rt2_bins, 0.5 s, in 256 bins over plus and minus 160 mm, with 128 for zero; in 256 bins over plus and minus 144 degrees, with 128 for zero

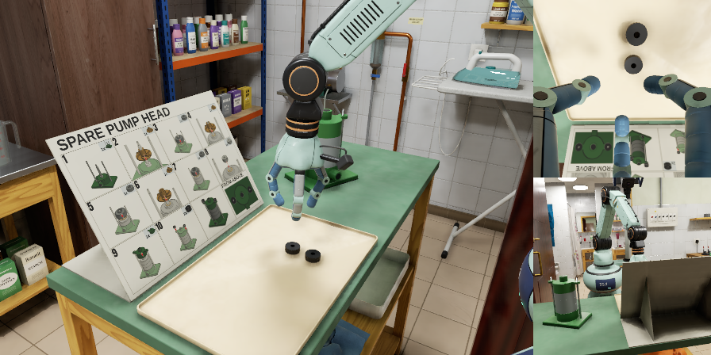R 470 147 902, 4 0 -100, 52 85 2, 54, tips 0 -35 146, 30 17 146, -30 17 146. Base. Camera 147 805 1296, 46 -78 -42, -86 -51 1

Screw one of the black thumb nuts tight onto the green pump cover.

0 125 140 109 128 129 129 159 128 128 128 128 128 128 128 128 128 128 128 128
